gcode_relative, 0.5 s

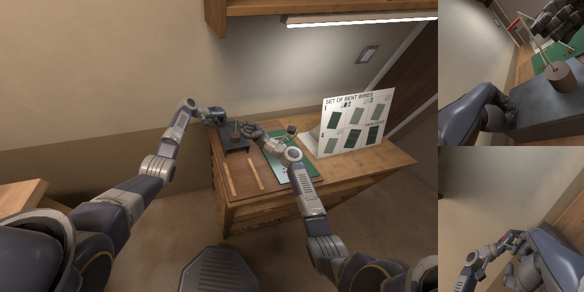R 583 -27 204, 2 99 13, 99 0 -14, 7, tips 17 31 106, 18 63 108, 6 44 74, -10 40 65, -21 40 59. L 717 54 99, 18 -24 -95, -55 78 -30, 0, tips 15 -49 121, 22 -54 127, 4 -50 124, -12 -51 122, -27 -53 109. Base. Camera 108 7 623, 65 7 -75, 10 -99 0

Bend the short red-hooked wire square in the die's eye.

T1 G91 G1 X-9.6 Y52.7 Z18.5 A0.0 B9.2 C1.8 S7.2
T1 M100 (ring) 0.0 0.8 1.2
T1 M100 (little) -0.4 -1.1 0.5
T2 G91 G1 X0.0 Y0.3 Z0.0
